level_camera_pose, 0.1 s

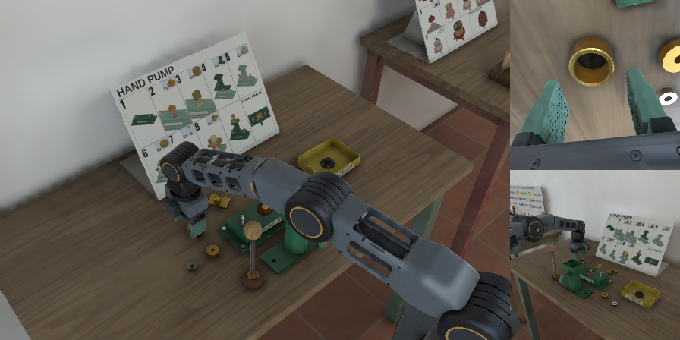R -154 960 840, -1 100 0, 65 1 -76, 57. Camera 1009, 0 69 73, 100 0 0
R462740460499600500565501424057

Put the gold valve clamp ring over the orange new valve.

R462742461
